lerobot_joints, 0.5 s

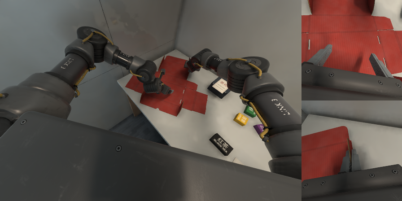R joints 82 2 -118 42 -37 -23 -38, 817 -148 46, 71 -11 -69, -15 -99 0, 2. L joints 86 15 -113 109 -44 -50 -37, 556 19 62, 62 -30 -73, -44 -90 -1, 100. Torso joints 705. Base. Camera 115 15 605, 50 12 -86, 23 -97 0
{"right_j1.pos": 82.2, "right_j2.pos": 2.3, "right_j3.pos": -117.6, "right_j4.pos": 42.0, "right_j5.pos": -37.4, "right_j6.pos": -22.6, "right_j7.pos": -38.3, "right_grip.pos": 2, "left_j1.pos": 86.2, "left_j2.pos": 14.7, "left_j3.pos": -113.2, "left_j4.pos": 109.3, "left_j5.pos": -43.8, "left_j6.pos": -49.6, "left_j7.pos": -36.6, "left_grip.pos": 91, "t1.pos": 704.8, "forward.pos": 0.0, "left.pos": 0.0, "turn_left.pos": 0.0}

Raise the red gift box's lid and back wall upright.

{"right_j1.pos": 82.1, "right_j2.pos": 1.8, "right_j3.pos": -117.5, "right_j4.pos": 41.2, "right_j5.pos": -37.3, "right_j6.pos": -22.3, "right_j7.pos": -38.5, "right_grip.pos": 3, "left_j1.pos": 80.8, "left_j2.pos": 14.6, "left_j3.pos": -117.6, "left_j4.pos": 112.8, "left_j5.pos": -38.8, "left_j6.pos": -58.2, "left_j7.pos": -38.4, "left_grip.pos": 91, "t1.pos": 705.3, "forward.pos": 0.0, "left.pos": 0.0, "turn_left.pos": 0.0}
